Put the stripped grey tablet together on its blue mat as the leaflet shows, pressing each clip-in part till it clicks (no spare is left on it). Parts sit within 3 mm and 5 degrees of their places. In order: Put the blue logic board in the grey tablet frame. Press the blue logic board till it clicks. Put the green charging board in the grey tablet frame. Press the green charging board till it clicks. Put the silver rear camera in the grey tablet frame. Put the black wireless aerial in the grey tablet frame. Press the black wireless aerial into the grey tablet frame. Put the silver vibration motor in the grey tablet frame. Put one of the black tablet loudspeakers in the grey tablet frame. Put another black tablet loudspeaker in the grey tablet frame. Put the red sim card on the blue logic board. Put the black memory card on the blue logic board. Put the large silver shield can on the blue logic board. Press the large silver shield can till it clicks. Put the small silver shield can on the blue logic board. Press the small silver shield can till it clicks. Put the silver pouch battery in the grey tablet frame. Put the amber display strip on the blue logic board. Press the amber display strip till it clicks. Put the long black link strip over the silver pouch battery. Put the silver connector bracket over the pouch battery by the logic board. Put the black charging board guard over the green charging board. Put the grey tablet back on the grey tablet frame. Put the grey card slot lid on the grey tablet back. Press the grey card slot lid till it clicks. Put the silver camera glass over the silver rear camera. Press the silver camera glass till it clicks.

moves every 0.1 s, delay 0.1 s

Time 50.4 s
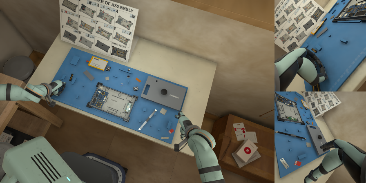C569 R555717288500600500486501599081t513490603i518589604m503590605e565667192 L410746340500600500455500411003t515472590i515451591m506463561e332672304

L500493499m500500497
L499492499t501496499
L499492500m500500497
hold
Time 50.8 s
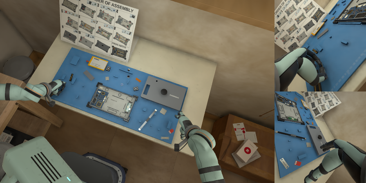C569 R555717288500600500486501599081t513490603i518589604m503590605e565667192 L410744340500600500455500411002t515472590i516451592m506463557e332671303

L499497499t500495499i500505498m500500498
hold
Lm500500498
L501498499
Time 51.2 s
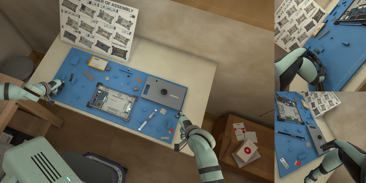C569 R555717288500600500486501599081t513490603i518589604m503590605e565667192 L410743340500600500455500411002t515472590i515451592m506463555e332671302

L504494500500503500500
L510491500500507500500m500499499
L520493500500515500500
L530496501500522500500
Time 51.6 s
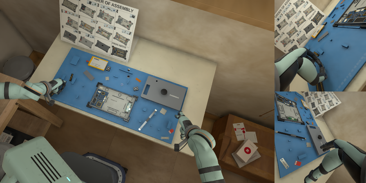C569 R555717288500600500486501599081t513490603i518589604m503590605e565667192 L412741341500600500450500413002t515472591i515451592m506463554e333670303

L535498502500525500500
L537499502500526499500
L537498501500527499500
L537498501500527499500
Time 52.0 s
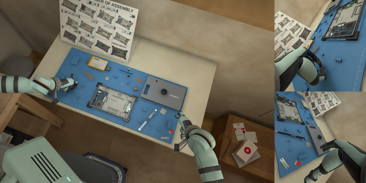C569 R555717288500600499486501599081t513490603i518589604m503590605e565667192 L429741341500600500419500441002t515471591i515451592m506462553e344671313

L536499502500527500500
L537499502500527500500
L537498502500527499500
L536498502501527499500
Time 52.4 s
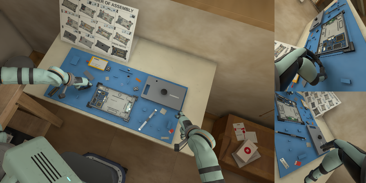C569 R555717288500600500486501599081t513490603i518589604m503590605e565667192 L446741342499600499402499478002t515471591i515451592m506462553e358674322

L536499501501527499500e537517516
L536499500500526499500
L534498500500524499500
L528500500500521499500
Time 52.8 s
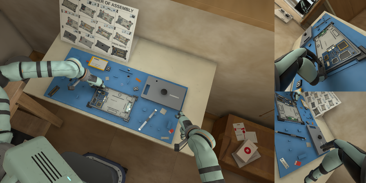C569 R555717288500600499486501599081t513490603i518589604m503590605e565667192 L460741343499600500401499514002t515471591i515451592m506462553e370680326

L517505500501514499500
L507509500501506500500
L501506500501502500500
hold
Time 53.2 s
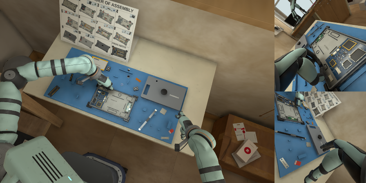C569 R556717288500600500486501599081t513490603i518589604m503590605e565667192 L469743343500600500407500535002t515471591i515451592m506462553e381687328

hold
hold
hold
hold
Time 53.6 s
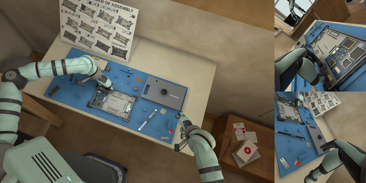C569 R556717288500600500486500599081t513490603i518589604m503590605e565667192 L469744343500600500407500536002t515471591i515451592m506462553e381687328

hold
L498498499
hold
hold
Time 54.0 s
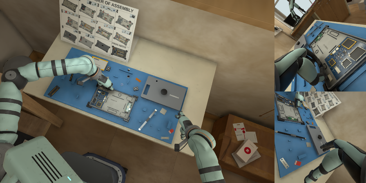C569 R555717288500600500486500599081t513490603i518589604m503590605e565667192 L469744343500600500407500536002t515471591i515451592m506462553e381687328

hold
L499501499
L499502498
L498501499
L498500499t501497499i501504498
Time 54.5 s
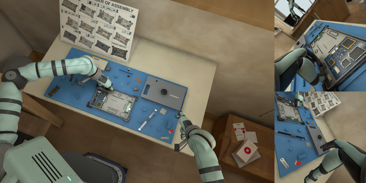C569 R556717288500600500486500599081t513490603i518589604m503590605e565667192 L469745343500600500407500536002t514471591i515451592m506462553e381687328

Lt500499499i500501499
Lt500501500i500499500
Lt500501500i500499500
Lt500502500i500498500
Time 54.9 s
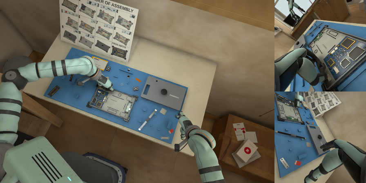C569 R556717288500600500486500599081t513490603i518589604m503590605e565667192 L469745343500600500407500536004t515473591i515450592m506462553e381688328

Lt500502500i500498500
Lt500502500i500498500
Lt500501500i499498500
L499498499i499498500m500501502
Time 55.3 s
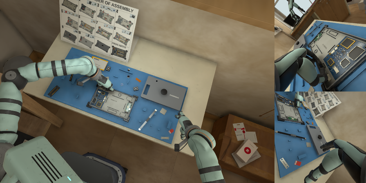C569 R555717288500600500486500599081t513490603i518589604m503590605e565667192 L469745343500600500407500536007t514474591i515448592m506462553e381688328

L499494499i500499500m500501505
L499490500t500499500
L500488502m500500505
L500488503m500500505
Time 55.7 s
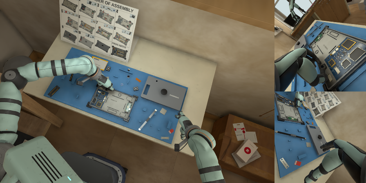C569 R555717288500600500486500599081t513490603i518589604m503590605e565667192 L469743343500600500407500536007t514474591i515447592m506463558e381686328

L500492502
L499496500
L499498499
hold
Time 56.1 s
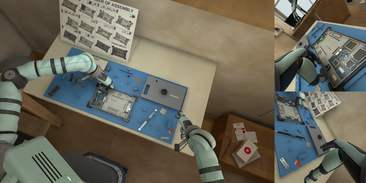C569 R556717288500600500486500599081t513490603i518589604m503590605e565667192 L469740344500600500407500536006t515474591i515447592m506463562e382685328

L498498499t500503500i500497500
L493494501500495500500t499509500i499492499
L487490503500488500500t499514501i498487499
L474492507500476500500t498512501i498488500e471481494
L462496511500464500500t499508500e461473489
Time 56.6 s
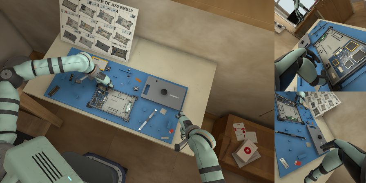C569 R556717288500600500486500599081t513490603i518589604m503590605e565667192 L467738345499600500404499528017t514481591i514440591m506463562e378683328

L456498512500458499500e461469485
L454499512500456499500t499502499
L454499513499456500500t500501500
L455498513499456501500
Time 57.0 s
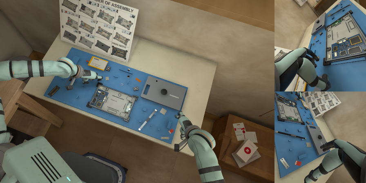C569 R555717288500600500486500599081t513490603i518589604m503590605e565667192 L447738351500600500408500460029t513489591i513432592m506463562e358667320

L455499513500455501500
L455499514500455501500
L458499513500458501500
L463501511501463501500
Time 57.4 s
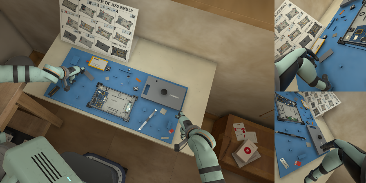C569 R555717288500600500486500599081t513490603i518589604m503590605e565667192 L427738358501600499453499412029t513490591i513432592m506463562e349665315

L476506507501477501500
L489511503500489502500
L496508501
hold
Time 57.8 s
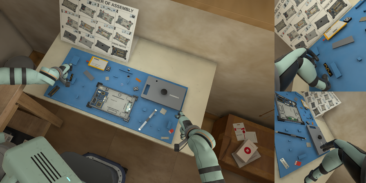C569 R555717288500600500486501599081t513490603i518589604m503590605e565667192 L419742360500600499481499402029t513490591i513432592m506463562e349667315

hold
hold
hold
hold
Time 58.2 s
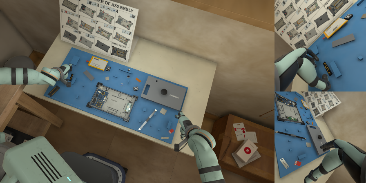C569 R555717288500600500486500599081t513490603i518589604m503590605e565667192 L419742361500600499481499402029t513490591i513432592m506463562e349667315

L501499499
hold
hold
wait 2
L499500499
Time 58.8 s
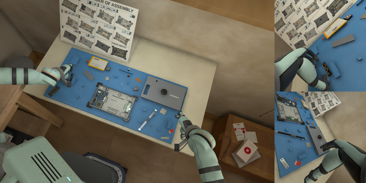C569 R555717288500600500486500599081t513490603i518589604m503590605e565667192 L419742360500600499481499402029t513490591i513432592m506463562e350667316

L501505499
L503510498501499499500
L502511498
L501508499
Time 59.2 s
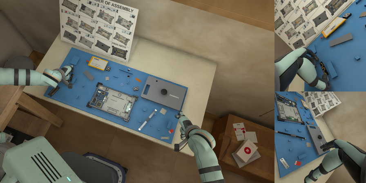C569 R555717288500600500486501599081t513490603i518589604m503590605e565667192 L420746360500600500482500402029t513490591i513432592m506463562e351669317

L500503499
Lt499500500
L499501499t500496500i500503500
Lt501494500i501505500
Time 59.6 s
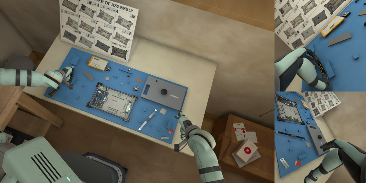C569 R555717288500600500486500599081t513490603i518589604m503590605e565667192 L420746360501600500482500402029t512489591i513432591m506463562e351669317

hold
Lt501497500
Lt500499500
Lt500497499i500504499m500500498
Lm500500497
L499498499
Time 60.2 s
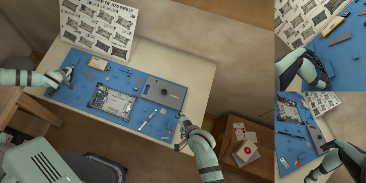C569 R555717288500600500486500599081t513490603i518589604m503590605e565667192 L420747360501600500482501402025t513487590i513435591m506463560e351669317

L498495499m500500497
L498492499e503493499
L499490499t501496499i501505499m500500497e502494499
hold
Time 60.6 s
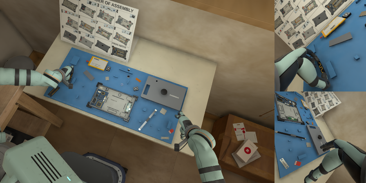C569 R555717288500600500486501599081t513490603i518589604m503590605e565667192 L420745360501600500482500402025t513486590i513435591m506463558e351668317

hold
Lm500500498
hold
L500497499
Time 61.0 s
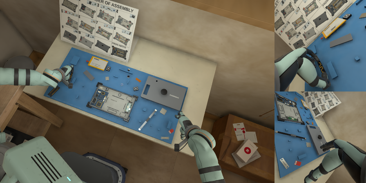C569 R555717288500600500486501599081t513490603i518589604m503590605e565667192 L420744360501600500482500402024t514486590i514435591m506463555e351667317

L502493497500502500500t499496499m500499498
L505490494500505500500
L510492490500510500500
L514496487500514500500
